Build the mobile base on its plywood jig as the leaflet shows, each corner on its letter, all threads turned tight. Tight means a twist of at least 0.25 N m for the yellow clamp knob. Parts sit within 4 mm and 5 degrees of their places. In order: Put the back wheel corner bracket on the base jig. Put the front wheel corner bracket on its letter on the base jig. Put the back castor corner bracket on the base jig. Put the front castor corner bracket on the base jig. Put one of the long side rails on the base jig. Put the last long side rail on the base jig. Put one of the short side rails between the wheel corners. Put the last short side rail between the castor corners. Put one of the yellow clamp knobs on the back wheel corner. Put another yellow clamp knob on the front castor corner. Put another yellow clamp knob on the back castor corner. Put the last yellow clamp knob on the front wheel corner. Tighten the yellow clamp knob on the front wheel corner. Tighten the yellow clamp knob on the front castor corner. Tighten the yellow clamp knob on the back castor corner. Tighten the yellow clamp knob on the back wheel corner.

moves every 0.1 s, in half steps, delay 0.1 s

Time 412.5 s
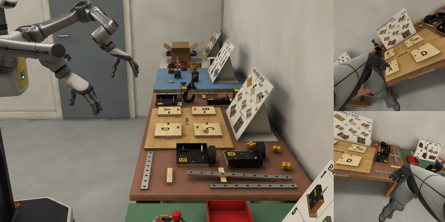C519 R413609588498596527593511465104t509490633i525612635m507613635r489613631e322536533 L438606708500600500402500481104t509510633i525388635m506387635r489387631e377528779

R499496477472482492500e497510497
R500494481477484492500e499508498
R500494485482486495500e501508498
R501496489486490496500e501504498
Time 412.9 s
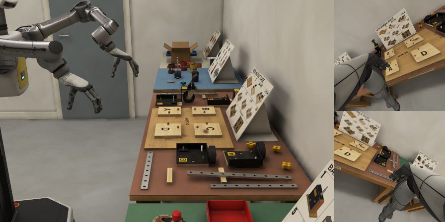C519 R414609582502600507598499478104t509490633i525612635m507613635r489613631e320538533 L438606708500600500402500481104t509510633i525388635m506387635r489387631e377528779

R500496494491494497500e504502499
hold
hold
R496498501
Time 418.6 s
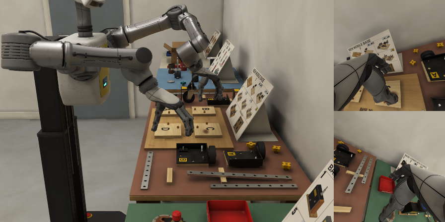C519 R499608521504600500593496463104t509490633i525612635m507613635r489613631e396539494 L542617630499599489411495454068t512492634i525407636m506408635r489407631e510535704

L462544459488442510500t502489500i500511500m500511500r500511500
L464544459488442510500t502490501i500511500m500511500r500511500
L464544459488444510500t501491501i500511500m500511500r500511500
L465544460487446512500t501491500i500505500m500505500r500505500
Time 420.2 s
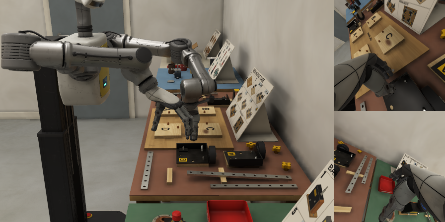C519 R500608521504600500593496463104t509490633i525612635m507613635r489613631e396539494 L523653606499594467498467406024t515469634i525429635m506429635r489428631e511570677

hold
L497496503
L497496505
L497496505
hold
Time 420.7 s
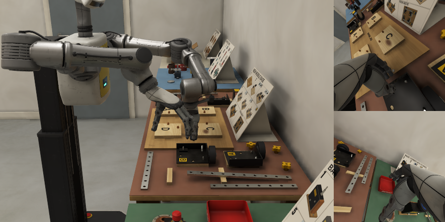C519 R499608521504600500593496463104t509490633i525612635m507613635r489613631e396539494 L523652606499594467498467406024t515469634i525429635m506429635r489428631e511570677

hold
L499508502
L499522502
L499534502
L499538502
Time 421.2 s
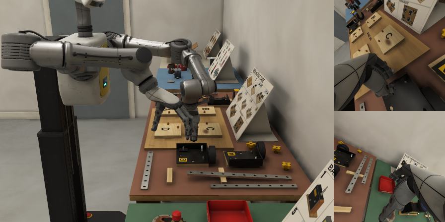C519 R499608521504600500593496463104t509490633i525612635m507613635r489613631e396539494 L523654606499594467498467406024t515469634i525429635m506429635r489428631e511572677

L498536501
L498528501
L499516502
L499504502
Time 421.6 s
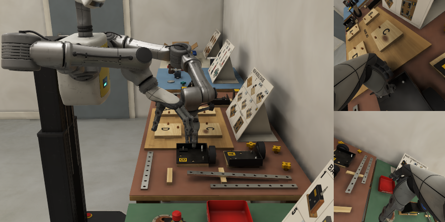C519 R500608521504600500593496463104t509490633i525612635m507613635r489613631e396539494 L523662606499594467498467406024t515469634i525429635m506429635r489428631e510576676

hold
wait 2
Lt501497500i500503500m500503500r500504500
Lt501495500i500504500m500505500r500505500
Li500505500r500505500
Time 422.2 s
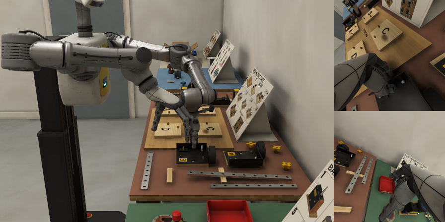C519 R499608521504600500593496463104t509490633i525612635m507613635r489613631e396539494 L523663606499594467498467406023t515469634i525430635m506429635r489429631e510577676

Lt501496500i500505500m500505500r500505500
Lt501497500i500505500m500505500r500505500
Lt501497500i500505500m500505500r500505500
Lt501497500i500505500m500505500r500505500
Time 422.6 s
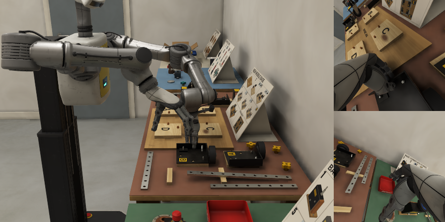C519 R499608521504600500593496463104t509490633i525612635m507613635r489613631e396539494 L523663606499594467498467406011t516463634i525436635m506436635r489436631e510577676

Lt501497500i500505500m500505500r500505500
Lt500498500i500505500m500505500r500505500
L497498503t500501500m500502500r500505500
Lt501491497i499505498m500502499r500504500
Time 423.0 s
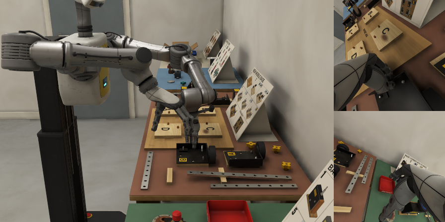C519 R499608521504600500593496463104t509490633i525612635m507613635r489613631e396539494 L523663606499594467498467406004t517461634i525441636m506442636r489442632e510577676

Lt502480492i498509495m500504497
Lt503472489i497512494m500506496r500505498
Lt503474490
L499494502t503475490r500506497
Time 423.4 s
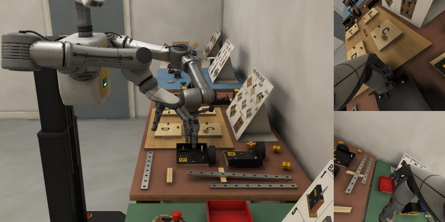C519 R500608521504600500593496463104t509490633i525612635m507613635r489613631e396539494 L523663606499594467498467406000t517460634i524444635m507443635r489444632e510577676

L499490502t502475489
L499482502t502475489
L499470502t502476489m499506497
L497462503t502476489
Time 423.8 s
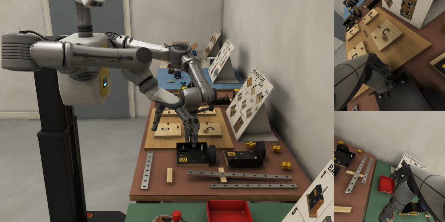C519 R500608521504600500593496463104t509490633i525612635m507613635r489613631e396539494 L523660606499595468497468405001t517460634i524443635m507442635r488445632e510575676

L497458503t502475489
L499456502t502474489r500504498
L499464502498500499500t502474489i499514494r500502499
L496476501t502474489
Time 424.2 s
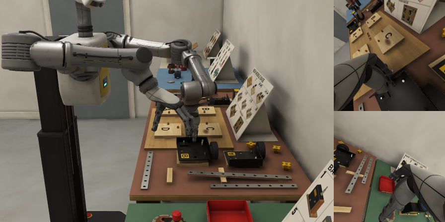C519 R500608521504600500593496463104t509490633i525612635m507613635r489613631e396539494 L523654606499595468498468405002t517460634i524442635m506442635r488446631e511572676

L496486501t502474489i498513494
Lt502474489
Lt502474489i497512495
Lt502474489
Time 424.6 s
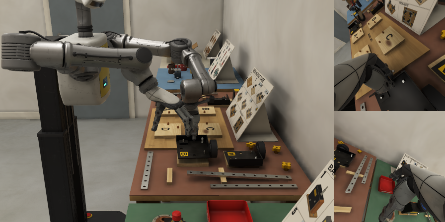C519 R500608521504600500593496463104t509490633i525612635m507613635r489613631e396539494 L523653606499595469497469405002t517460634i525442635m506442635r488445631e511570676

Lt502474489
L497494503494500500500t502474489
Lt502474489
Lt502474489i497513494
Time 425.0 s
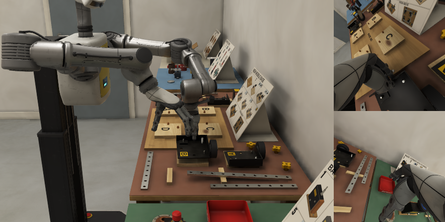C519 R500608521504600500593496463104t509490633i525612635m507613635r489613631e396539494 L523653606499595468498468405002t517460634i526442635m506442635r488445631e511570676

L498488507t502474489
L500478515495500497500t502474489
L502472527t502474489
L505474543t502474489
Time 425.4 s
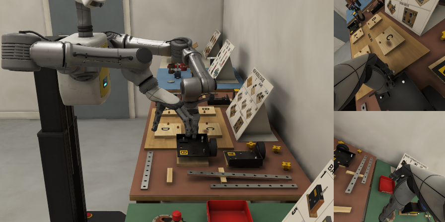C519 R500608521504600500593496463104t509490633i525612635m507613635r489613631e396539494 L523651608500595467497467406002t517460634i526443635m506442635r488445631e512569678

L506480553t502474489
L507486556494500500500t502474489
L507488556t502474489
L507490556t502474489
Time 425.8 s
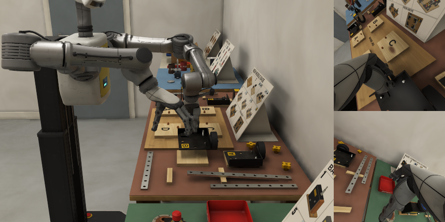C519 R500608521504600500593496463104t509490633i525612635m507613635r489613631e396539494 L525649618500594466497466406002t517460634i526443635m506442635r488445631e513566688

L506490555496500499500t502474489
L504492555t501474489
L505492557t501474489
L507492558496502499500t501474489m500507497
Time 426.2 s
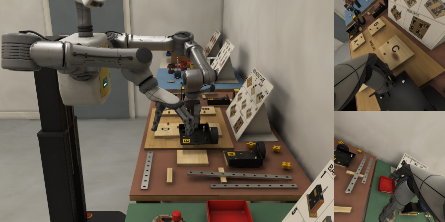C519 R500608521504600500593496463104t509490633i525612635m507613635r489613631e396539494 L527648630500594465497465406002t517460634i526443635m506442635r488445631e514565702

L508492562494502500500t501474489
L509494572t501474489
L510494587t501474489r501504498
L513494598494500500500t501474489
